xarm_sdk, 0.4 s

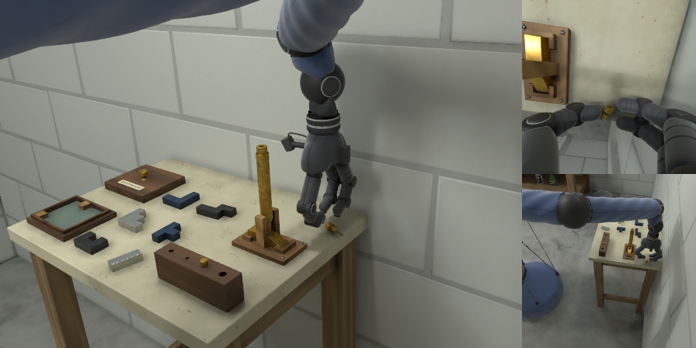R 967 -113 27, 0 0 -100, 100 -2 0, 21, tips 0 -23 158, 15 21 160, -15 21 160. Camera 188 -532 509, 74 54 -40, 56 -83 -7
arm.set_servo_cartesian([966.7, -113.1, 27.1, 179.7, 0.1, 88.7])
arm.set_gripper_position(120)
arm.move_thumb(0.0, -22.8, 158.3)
arm.move_index(15.2, 21.0, 159.8)
arm.move_middle(-15.2, 21.4, 160.1)

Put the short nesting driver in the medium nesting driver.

arm.set_servo_cartesian([967.0, -112.8, 17.2, 179.8, 0.1, 89.9])
arm.set_gripper_position(122)
arm.move_thumb(0.0, -23.1, 158.4)
arm.move_index(15.2, 21.3, 160.0)
arm.move_middle(-15.2, 21.4, 159.9)
